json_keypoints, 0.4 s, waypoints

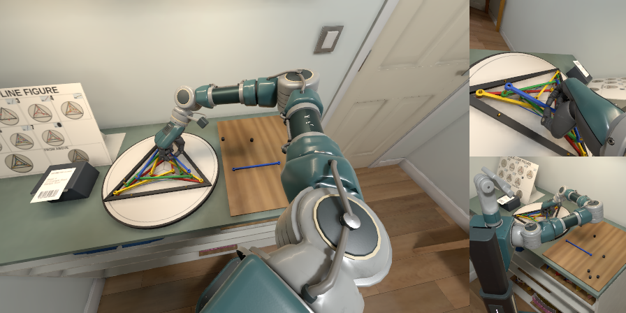R 521 -151 62, -2 12 -99, 6 99 11, 0, tips 18 37 106, 19 53 108, 7 43 66, -9 40 59, -20 38 54. Base. Head -45 51. Camera 107 -58 519, 44 -44 -78, -71 -71 0
{"arm": {"points": [522.5, -164.5, 180.7, 520.0, -160.5, 60.4, 521.1, -140.7, 62.7], "thumb": [17.7, 36.6, 105.8], "index": [18.9, 53.4, 107.9], "middle": [6.8, 43.3, 65.8], "ring": [-9.3, 39.7, 58.6], "little": [-20.2, 37.9, 54.1]}, "base": [0.0, 0.0, 0.000], "head": [-0.784, 0.892]}

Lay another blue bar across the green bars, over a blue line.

{"arm": {"points": [521.3, -164.6, 178.0, 519.4, -161.2, 57.6, 520.6, -141.4, 59.8], "thumb": [20.3, 52.6, 95.2], "index": [22.7, 38.4, 96.2], "middle": [6.7, 43.3, 65.7], "ring": [-9.5, 39.9, 58.1], "little": [-19.6, 37.8, 54.3]}, "base": [-0.1, 0.1, 0.000], "head": [-0.782, 0.891]}
